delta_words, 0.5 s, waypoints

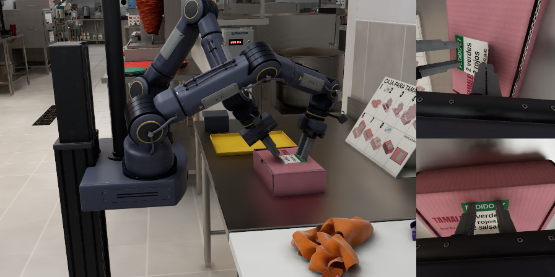R 294 476 1414, -30 95 -4, 15 0 -99, 30. L 204 463 1400, 57 82 8, -81 58 -12, 0. Base. Camera 1366, -1 28 96, 100 2 0

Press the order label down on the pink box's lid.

R left 1 down 4 L left 9 up 1 near 1 tipnear 1 tipleft 3 open 36 B500500500
